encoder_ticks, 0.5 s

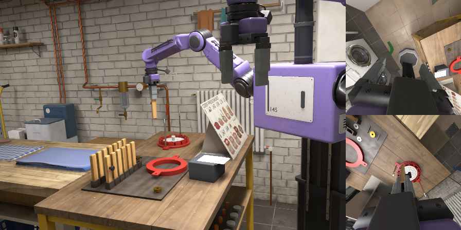R joints 156 37 -68 64 36 -88 -44, 260 -757 283, 0 1 -100, -8 -100 -1, 11. L joints 149 22 40 70 4 -118 65, 536 210 436, 0 0 -100, 0 -100 0, 94. Torso joints 827. Base. Camera 1017 713 494, -50 -84 -19, -85 52 -6
3826,2464,1279,2780,2457,1041,1543,11,3745,2300,2503,2843,2096,708,2790,94,827,0,0,2048

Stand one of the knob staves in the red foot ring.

3829,2577,1228,2640,2485,989,1214,0,3745,2300,2502,2844,2095,708,2790,94,827,0,0,2048
